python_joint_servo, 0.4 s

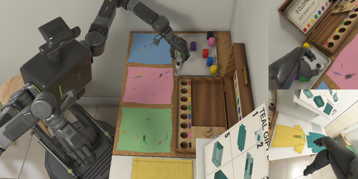R joints 135 56 -81 104 -89 98 -131, 475 -256 363, 0 0 -100, 100 0 0, 96, tips 15 -12 123, 21 106 124, 4 106 125, -13 107 122, -28 104 102. L joints 82 117 -80 121 78 -46 27, 341 533 79, 0 0 -100, -97 -25 0, 34, tips 15 -23 125, 24 -72 126, 7 -72 126, -10 -40 66, -21 -39 60. Torso joints 170. Base. Camera 1087 -566 1433, -46 45 -77, 77 64 -8
right.servo_j([2.360, 0.974, -1.406, 1.820, -1.558, 1.705, -2.295])
right.gripper.move(0.096)
right.move_thumb(0.015, -0.012, 0.123)
right.move_index(0.021, 0.106, 0.124)
right.move_middle(0.004, 0.106, 0.125)
right.move_ring(-0.013, 0.107, 0.122)
right.move_little(-0.028, 0.104, 0.102)
left.servo_j([1.432, 2.050, -1.396, 2.119, 1.358, -0.798, 0.463])
left.gripper.move(0.034)
left.move_thumb(0.015, -0.023, 0.125)
left.move_index(0.024, -0.072, 0.126)
left.move_middle(0.007, -0.072, 0.126)
left.move_ring(-0.010, -0.040, 0.066)
left.move_little(-0.021, -0.039, 0.060)
torso.move(0.170)
base.move(0.000, 0.000, 0.000)

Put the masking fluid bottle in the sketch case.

right.servo_j([2.359, 0.974, -1.407, 1.821, -1.558, 1.704, -2.295])
left.servo_j([1.427, 2.046, -1.412, 2.119, 1.341, -0.783, 0.475])
left.move_thumb(0.016, -0.022, 0.125)
